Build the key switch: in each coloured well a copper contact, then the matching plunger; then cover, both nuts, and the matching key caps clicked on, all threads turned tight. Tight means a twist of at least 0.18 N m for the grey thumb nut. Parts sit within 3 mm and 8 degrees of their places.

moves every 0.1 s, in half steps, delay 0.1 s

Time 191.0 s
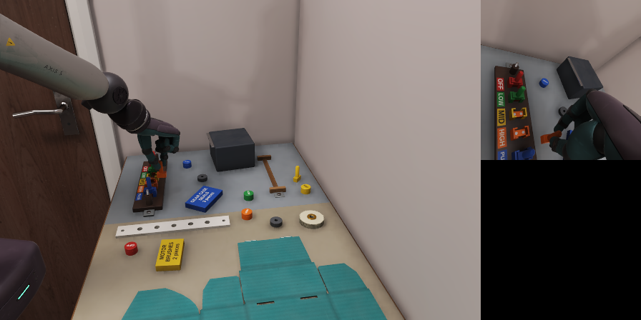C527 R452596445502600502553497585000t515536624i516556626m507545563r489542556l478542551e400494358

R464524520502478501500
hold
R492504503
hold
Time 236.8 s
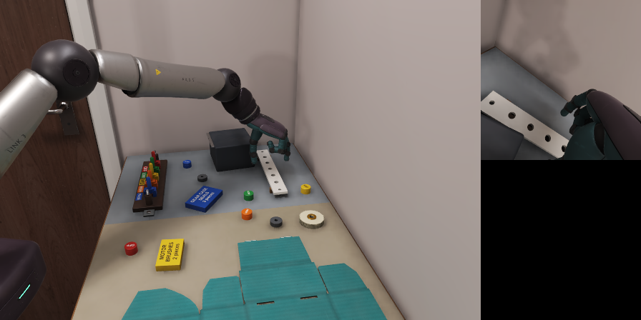C527 R519606468500600500599500514046t515505625i515589626m506544574r490540566l479539559e429531402

Rt500506500i500491500
Rt500503500
Rt500498500i500499500
Rt500504499i500495499m500500499r500501499
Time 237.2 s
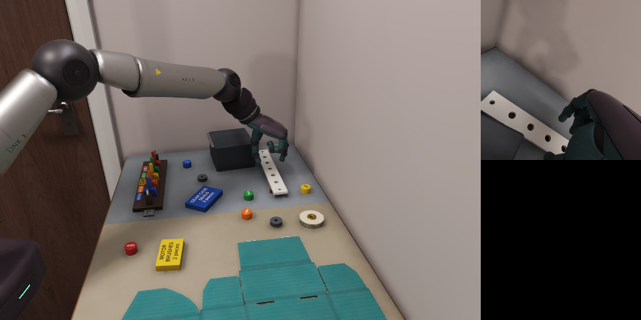C527 R519606468500600500599500514031t515515625i515578626m506544574r490540566l479539559e429531402

R498508499t500500499i500497500m499500500r500501500
R498524499t500505499i500494499m500500499r500500499
R498536499t499500500i500502500m500500501r500500501
R496540498
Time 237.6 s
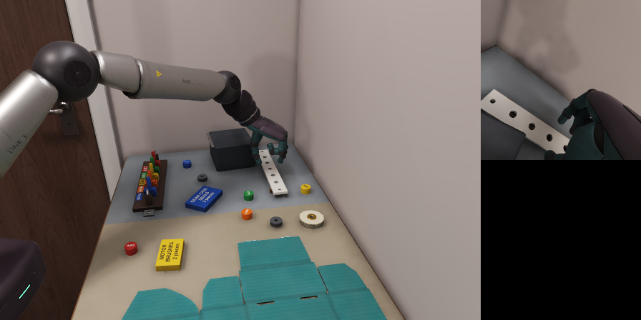C527 R519609468500600500599500514026t515517624i516573625m506544574r490540566l479539559e429532402

R496532498
R497520496
hold
hold
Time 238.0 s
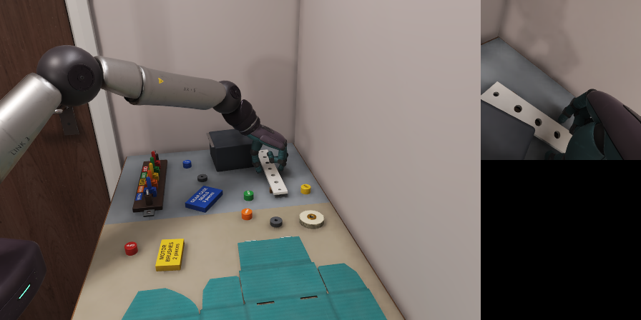C527 R518614468500600500599500514028t515517624i515576625m506544575r490540566l479539559e430533403

hold
Rt500505500i499496500
hold
Rt500505500i500495500
Rt500504500i500495500
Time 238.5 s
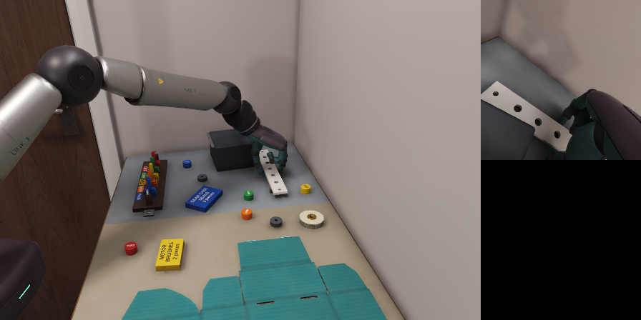C527 R519614468500600500599500514024t515520624i515574625m506544575r490540566l479539559e430534403

Ri500495500
Rt500503500i500495500
Rt500499500i500499500
Rt501505499i501494499m500500499r500500499
Rt501511498i501489497m500500497r500500497l500500498
Rt501515497i502486496l501500497
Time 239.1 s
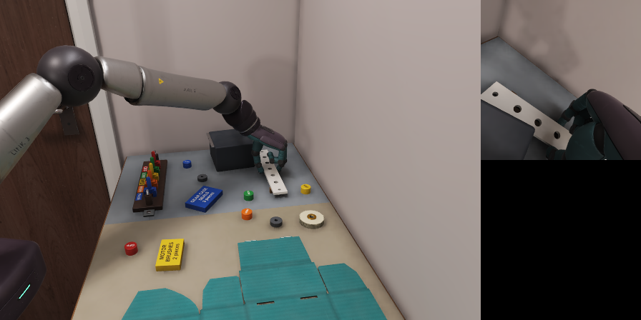C527 R519614468500600500599500514019t515522624i515569626m506544575r490540566l479539559e430534403

R498496499m500500497r500500497
R498486499t501515497i502487497m500500497r500500497l501501497
R496470498m500500497r500500497
R495442497m500500497r500500497l500500498
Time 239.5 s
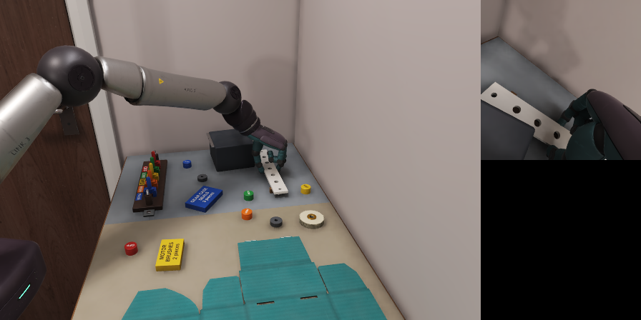C527 R519614468500600500599500514017t515524624i516567625m506544571r490540563l479539556e430534403

R490414497m500500497r500500497l500500498
R482386496
R469366496m500500497r500501497l500501498
R450360493
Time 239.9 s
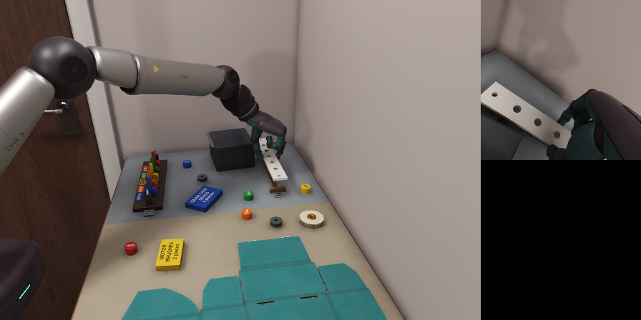C527 R518602468500600500599500514017t515524624i515568625m506544567r490540559l479540553e428529401

R431362491m500500497
R411374486
R394388484m500501498r500501499l500501499
R379408484498502499500
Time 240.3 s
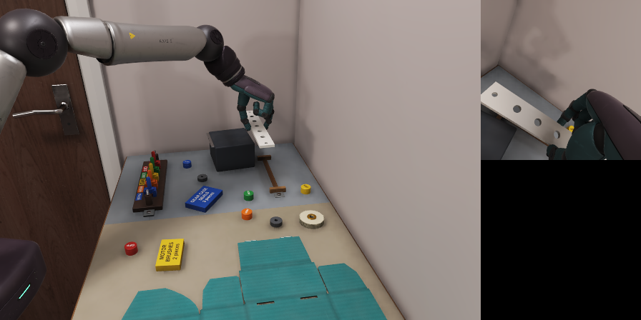C527 R508580467500600500599500514017t515524624i515568625m506544563r490541557l479540552e420517396

R366428482
R356450481r499502499l500501500
R350470479
R349494478
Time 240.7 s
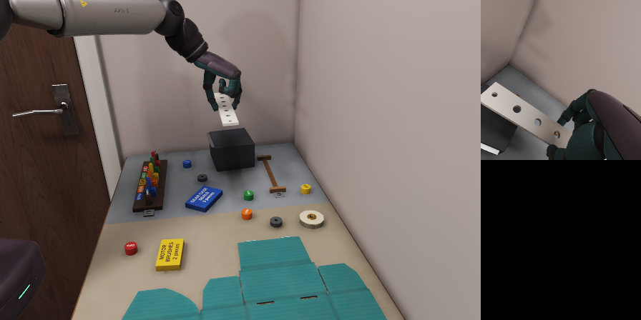C527 R491568465501600500599499514017t515524624i515568625m506545562r490542556l478541551e405505388

R350518479499500502500
R357542479
R365564481
R379588484
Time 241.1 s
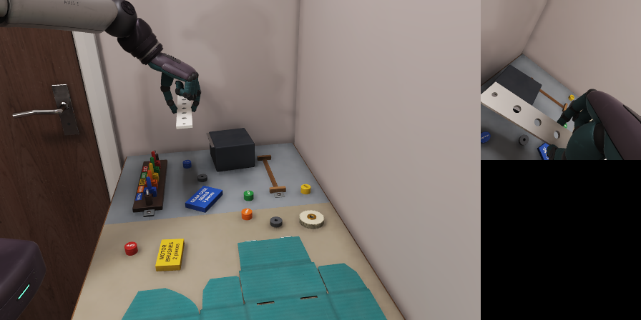C527 R463569461501600500599499513017t515524624i515568625m506545562r490543556l478542551e392498379

R398606486
R424614488
R447614490
R468598493
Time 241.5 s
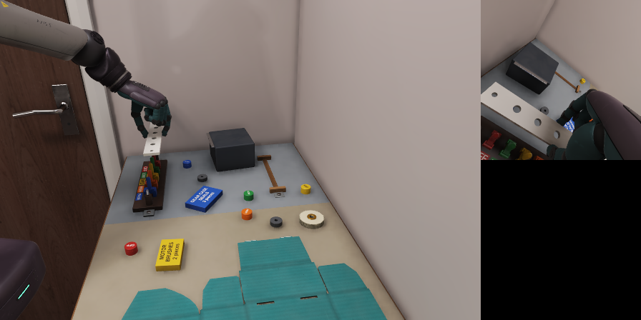C527 R446585459500600500599500513017t515524624i515568625m506545562r490543556l478542551e387497378

R482576496
R490546497
R497522496
hold
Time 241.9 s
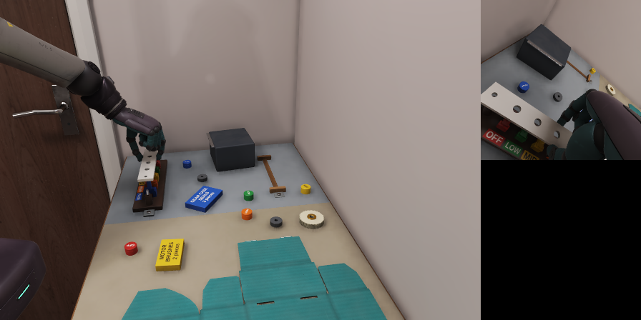C527 R442598458500600499599500513017t515524624i515568625m506545562r490543556l478542551e386499383

hold
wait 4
R500500500
hold
hold
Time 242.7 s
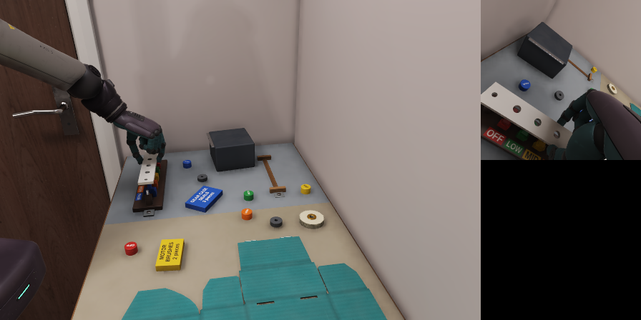C527 R442600458500600500599500513017t515524624i515568625m506545562r490543556l478542551e386499383

hold
R499498497500502500500
R499500497502502501500
R500502496504502502500
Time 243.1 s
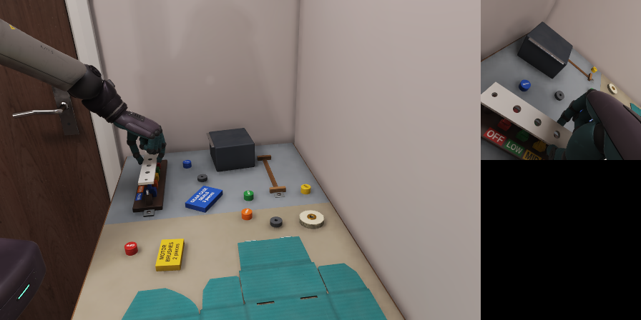C527 R442600458500600500599500513017t515524624i515568625m506545562r490543556l478542551e387499384

R500506496504502502500t502514496
R499508497
R499510497
R498512499
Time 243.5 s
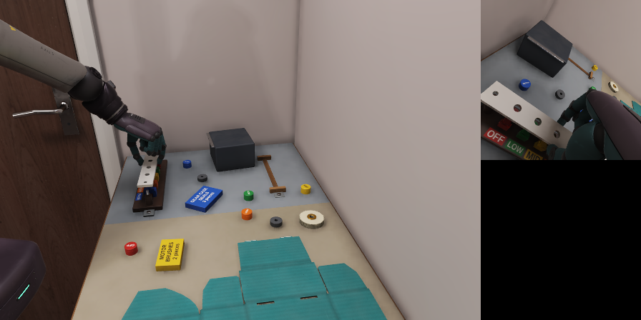C527 R442601458499600501599501512017t516525624i515568625m506545562r490543556l478542551e387499384

R499512497
R499512497
R499512497
R498512499
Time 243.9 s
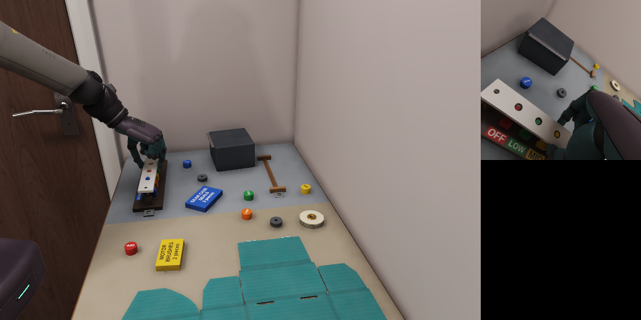C527 R442603458499600501599501512017t516525624i515568625m506545562r490543556l478542551e387499385

R500514500
R500512500
R499512497
R499514497
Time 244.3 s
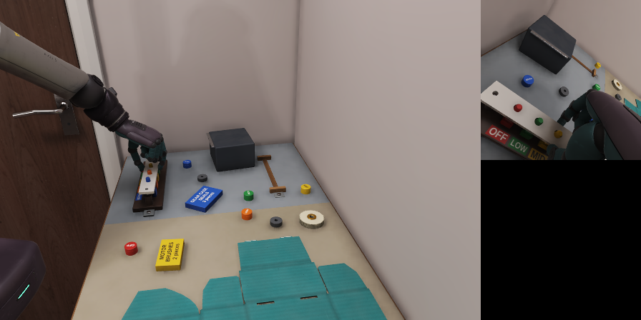C527 R442605458499600501599501512017t516525624i515568625m506545562r490543556l478542551e387500386

R499512497
R499512497
hold
hold
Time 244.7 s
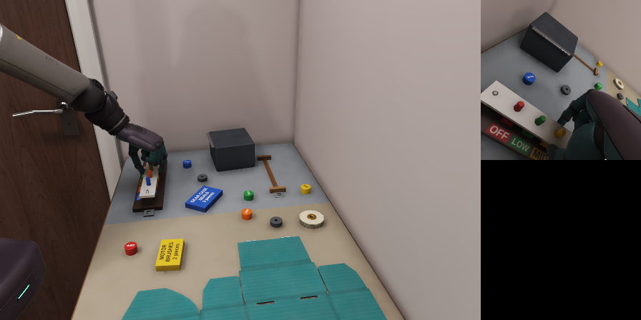C527 R442608458499600501599501512017t516525624i515568625m506545562r490543556l478542551e387501387

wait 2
R500500500t501507499i501493498
Rt501500500i500499500
Rt500498500i500502500
R499500497t500498500i500502500
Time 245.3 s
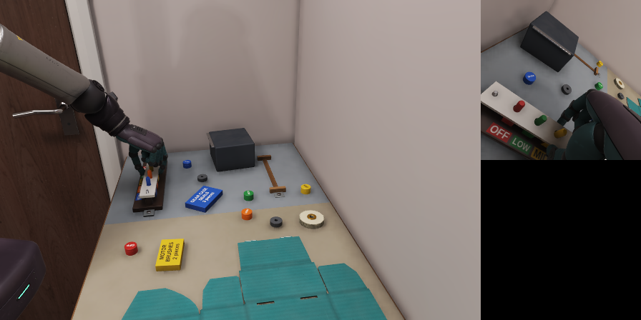C527 R442608458499600501599501512018t516524624i516569625m506545562r490543556l478542551e387501388

Ri500502500
hold
Ri500501500m500500501
Ri500501500m500499505r500499502l500500503
R499492497m500498507r500498506l501498505
R499482497m500498507r500499504l501497506
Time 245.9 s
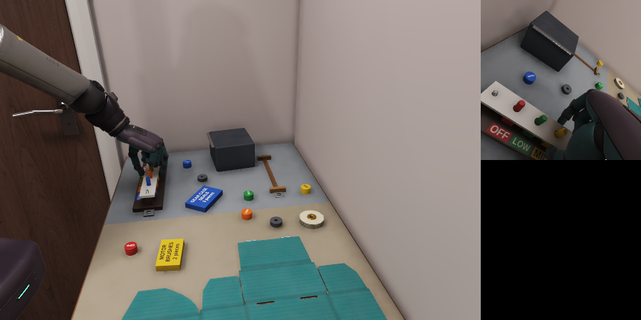C527 R442608458499600501599501512021t515522624i515572626m506544564r490543556l478542552e387501388

R499466497m500500506r500499506l500499503
R500452500m500501504r500499505l500500502
R509440500500498500500m500501503r500498503l500500502
R526430501500496500500r500500502
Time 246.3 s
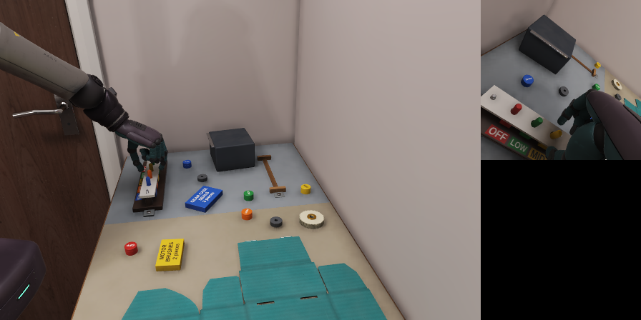C527 R442604458499600501599501512021t515522624i515572626m506543572r490541564l478540557e387500385

R556434505500492500500r500500501
R590448511498490499500l501500501
R616476512498490499500
R629510514499488497500l501499501
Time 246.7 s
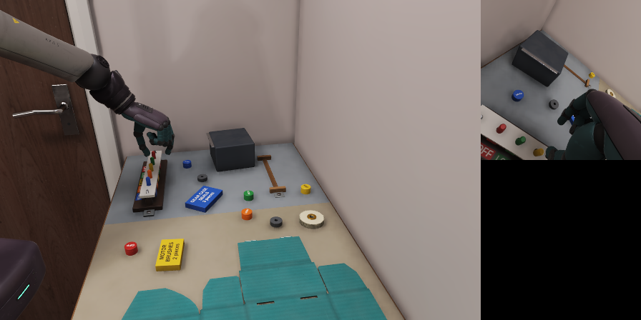C527 R449594459499600501599501515021t515522624i515572626m506544574r490540566l478540559e389498382

R618540513501488498500
R594564508501488498500
R564572506
R535568501501494498500
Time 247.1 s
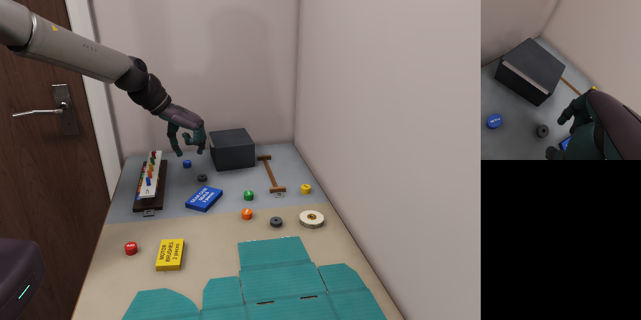C527 R467597462499600500598501521021t515522624i515572626m506544574r490540566l479539560e399503388

R515550501501496498500
R505528498
hold
hold
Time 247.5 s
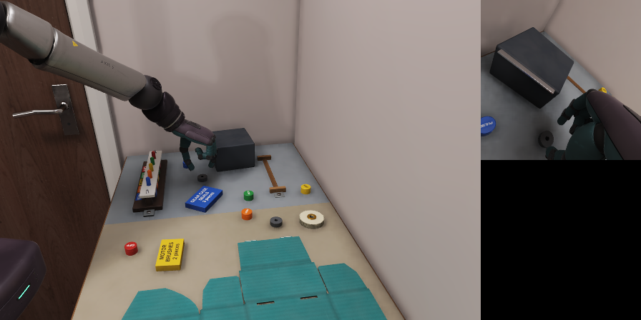C527 R473607462500600500597500525021t515522624i515572626m506544574r490540566l479539560e403507393

hold
hold
R496516498
R496530498
R496534498
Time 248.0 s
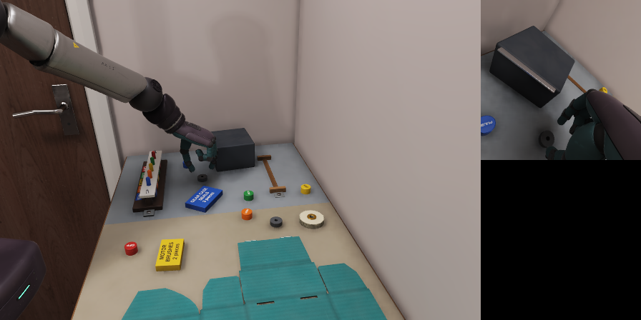C527 R474608462500600500597500525021t515522624i515572626m506544574r490540566l479539560e403507393

R498528499
R498522499
R498518499
R499514497
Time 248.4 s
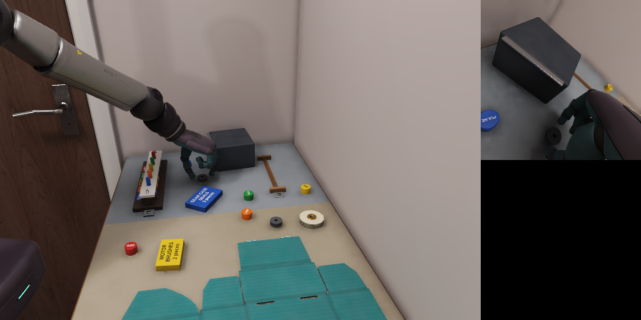C527 R473614462500600500597500525021t515522624i515572626m506544574r490540566l479539560e403509396

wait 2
R498498499
hold
Ri499500500
Rt500504500i500495500
hold
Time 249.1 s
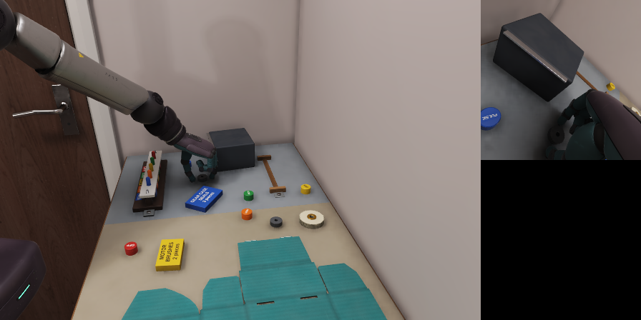C527 R473615462500600500597500525021t515522624i515572626m506544574r490540566l479539560e403510397

Ri500494500
Rt500503500i500494500
Rt499503500i500494500
Rt499503500i500494500
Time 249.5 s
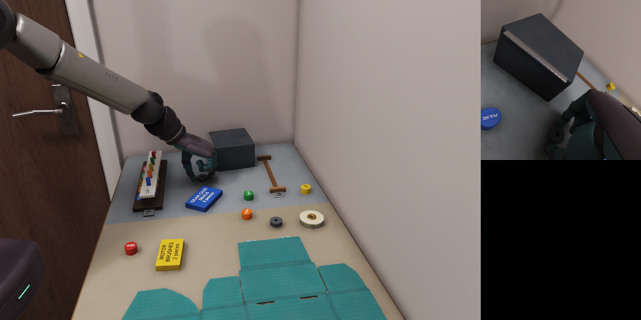C527 R473615462500600500597500525014t516526624i515566626m506544574r490540566l479539560e403510397

Rt500501500i500497499
Rt501506498i501492497m500500499r500500499l500501499
Rt502512497i502489496m500500497r500500497l501500497
Rt501513496i502488496l501500497
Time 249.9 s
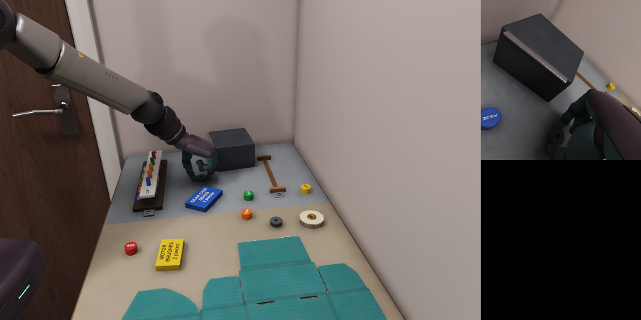C527 R473615462500600500597500525012t515526624i515563626m506544574r490540566l479539560e403510397

R499492497t501513497m500500497r500500497l501500497
R499482497m500500497r500500497l501500497
R495460493m500500497r500500497
R484436483500502500500m500500497r500500497l500500498
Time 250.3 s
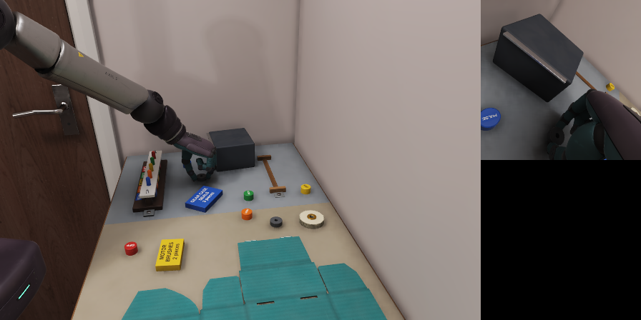C527 R473615462500600500597500525011t516527624i516562625m507544570r490540562l479539556e403510396

R465420463500506500500
R440420435500508500500m500500497r500501497l500501498
R418436412500510500500
R402456395500512500500m500500497l500501498
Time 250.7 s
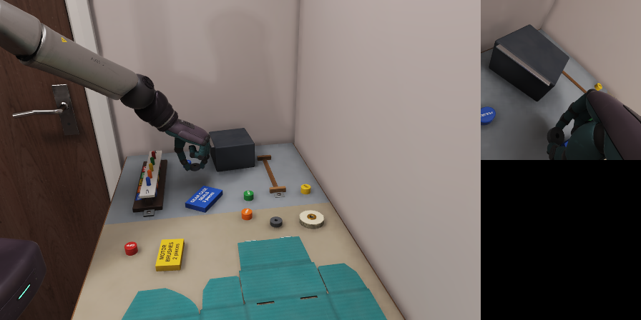C527 R469604457500600500597500522011t516527624i516562625m507544567r490540559l479540553e398503388

R401478392500512500500
R404496396499510502500m500501498r500501499l500501499
R421510411497508501500
R439518433497506501500
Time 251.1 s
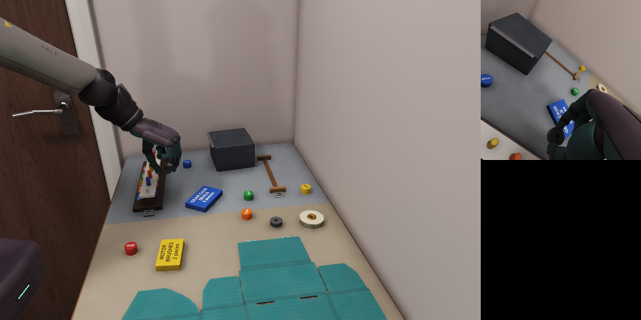C527 R454598441501600501599499516011t516527624i515562625m507544564r490541557l478541551e387495373

R459520456r499501499l500501500
R478512476500504500500
R490506488500502500500
hold
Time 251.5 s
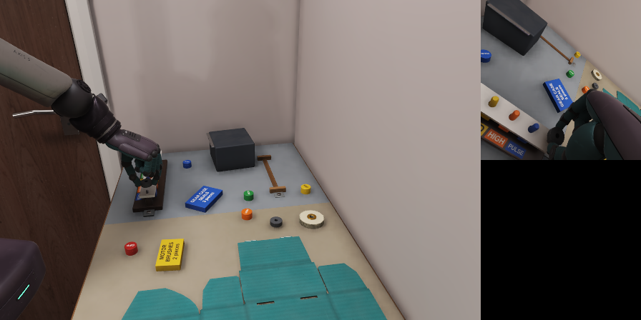C527 R446601432500600500599500513011t516527624i515562625m507545563r490542556l478542551e384493366

hold
hold
R501500498499500502500
R504502497500500504500
R504506497
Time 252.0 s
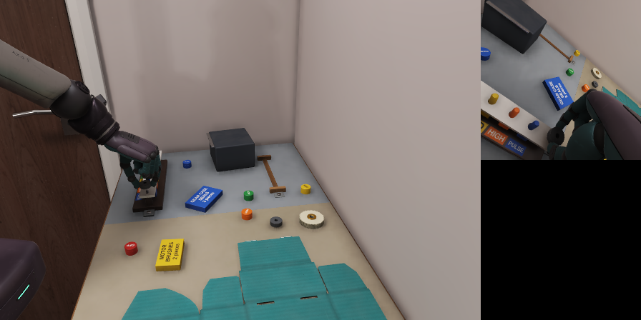C527 R445601432500600500599500513011t516527624i515562625m507545563r490542556l478542551e384493366

R503508499
R501510498501500503500
R499512497
R499510497
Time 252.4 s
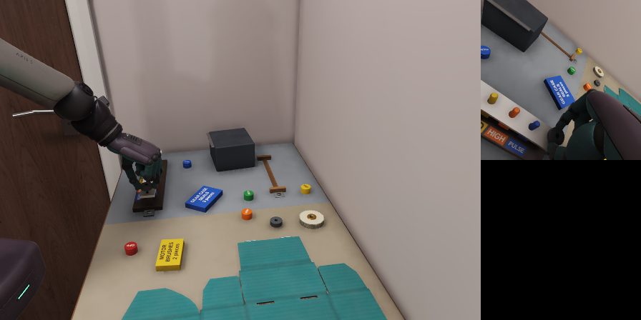C527 R446603432498600500599502513011t516527624i515562625m507545563r490542556l478542551e385493367

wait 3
Rt501507499i501494499
Rt499500500i500499500
Rt500498500i500502500
Rt500496500i500504500
hold
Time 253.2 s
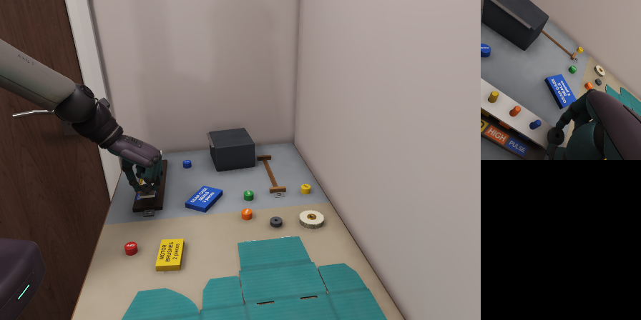C527 R446604432498600500599502513014t516525624i515564625m507545563r490542556l478542551e385493368

Rt500499500i500503500m500500501r500500501
Rt500501500i500503500m500499505r500498503l500500503
Rm500498507r500499506l501498505
R498498499501500498500m500499507l501497506
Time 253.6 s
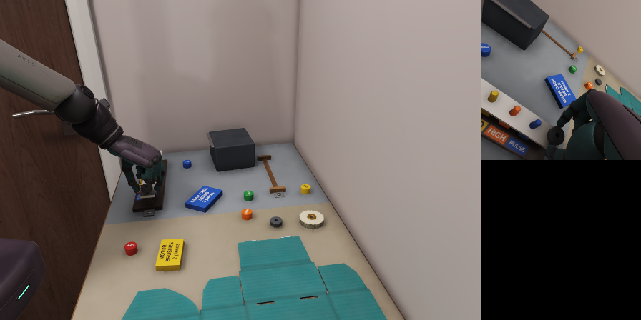C527 R446604432498600500599502513017t516524624i515568625m507544566r490541558l478542553e385493368

R496498500500500496500t499500500m499500506r500500503
R497498492m500500502r500500502l500500502
R502498477m500500502r500500502l500500502
R515498469m500500502r500500502
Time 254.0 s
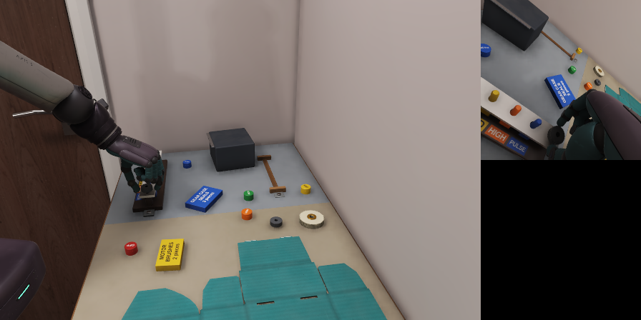C527 R445604431499600500599501513017t515524624i516569625m506543572r490541563l478540558e385493368

R530500475r500500502
R529500492
R513500511r500500501
R496500522
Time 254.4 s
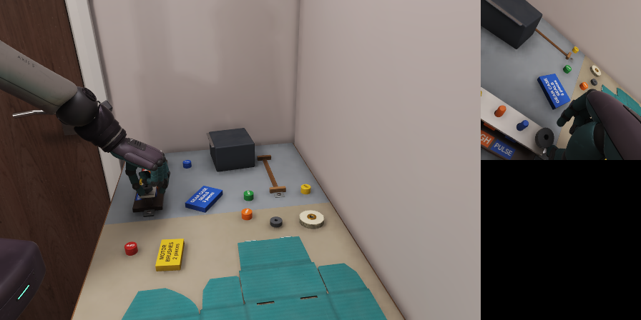C527 R449604428499600500599501513018t514523624i516569625m506543574r490541565l478539559e385493367

R489498532501500498500
R494498539t504501500
R501498545t507502501
R487498536t510507500
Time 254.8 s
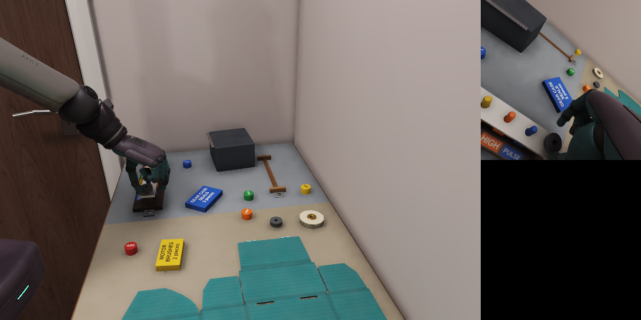C527 R448604433500600500599500513024t508517624i516569625m506543574r490540566l478539559e385494370

R454498518t510511500
R441500494t505510499
R458498477t499501500
R487498467t497498500
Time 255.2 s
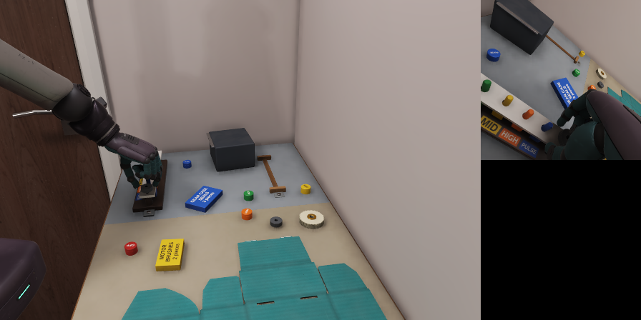C527 R442604436500600500599500513015t519526624i516569625m506543574r490540566l478539559e384494371

R503500461
R504500455
R495500451t499499500i499495499
R511500463t499500500i499492499
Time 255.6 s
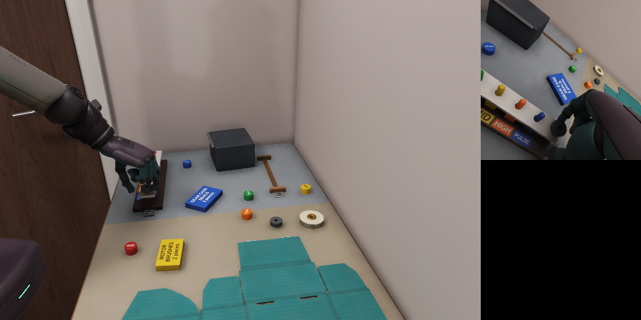C527 R442604430500600500599500513021t516524625i516576626m506543574r490540566l478539559e383493366

R546500482i499491499
R560500505
R540500519i500499500
R511500528i500502500
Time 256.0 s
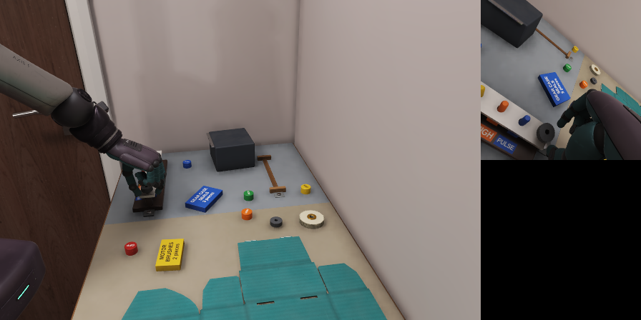C527 R447604427500600500599500513017t515524625i515568625m506543574r490540566l478539559e384493366

R495498533
R494498539
R501498545t507503500
R487498536t509507499
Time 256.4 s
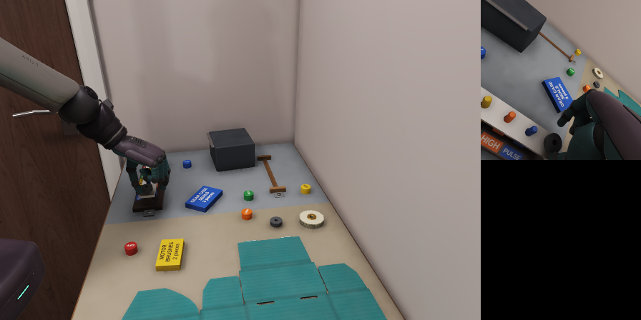C527 R449604432500600500599500513023t508518625i515569625m506543574r490540566l478539559e386494370

R454498518t509511499
R441500494t505510498
R458498477t500501500
R487498467t497498500
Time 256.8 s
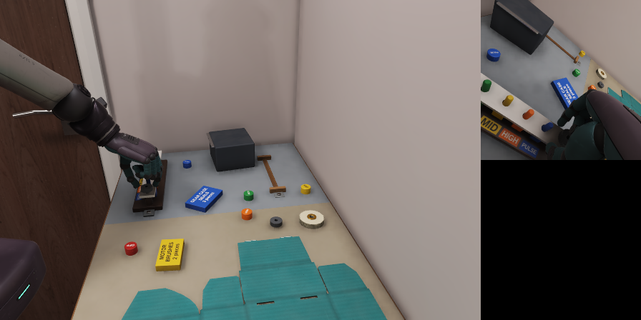C527 R442604436500600500599500513015t518527624i515570625m506543574r490540566l478539559e385494371

R503500461t497497501
R504500455
R495500451i499494499
R509500462i500492499
